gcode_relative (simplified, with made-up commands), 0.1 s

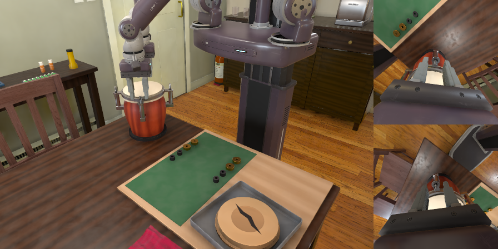R 326 -284 215, 1 -1 -100, -77 64 -1, 38. L 458 -119 215, -1 0 -100, 76 -64 -1, 38. Base. Camera 895 634 597, -56 -65 -51, -75 67 -3

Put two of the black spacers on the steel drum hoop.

T1 G91 G1 X1.6 Y9.3 Z10.8 A0.4 B0.2 C-1.5 S37.8
T2 G91 G1 X-0.1 Y15.8 Z7.6 A0.0 B0.0 C3.5 S37.8
